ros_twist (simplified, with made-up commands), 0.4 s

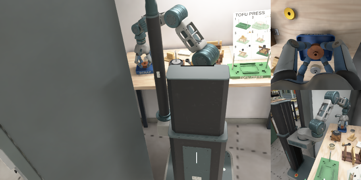R 410 369 53, 0 0 -100, 62 79 0, 49, tips 0 -34 156, 33 0 157, 0 34 157, -35 0 157. Base. Camera -867 -30 891, 73 29 -62, 24 -96 -17

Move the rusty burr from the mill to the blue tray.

twist: {linear: {x: 0.001, y: 0.001, z: -0.060}, angular: {x: 0.00, y: 0.00, z: 0.00}}
gripper: {position: 0.034}
thumb: {thumb_x: 0.000, thumb_y: 0.000, thumb_z: 0.000}
index: {index_x: 0.000, index_y: 0.000, index_z: 0.000}
middle: {middle_x: 0.000, middle_y: 0.000, middle_z: 0.000}
ring: {ring_x: 0.000, ring_y: 0.000, ring_z: 0.000}
cmd_vel: {linear: {x: 0.000, y: 0.000}, angular: {z: 0.000}}
